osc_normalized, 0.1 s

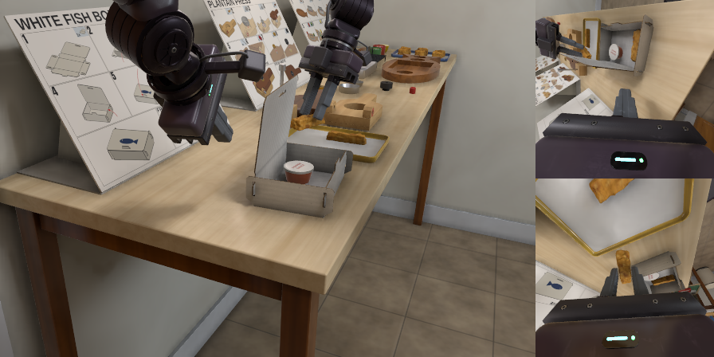R 418 -245 88, 27 38 -88, -82 57 0, 24. L 512 56 133, -15 -69 -70, 5 71 -71, 0. Base. Camera 337 664 342, 16 -90 -40, -98 -19 2

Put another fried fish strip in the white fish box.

[-0.045, 0.072, 0.007, 0.001, 0.000, -0.122, 0.66, 0.000, 0.000, 0.000, 0.000, 0.000, 0.000, 0.99, 0.000, 0.000, 0.000]
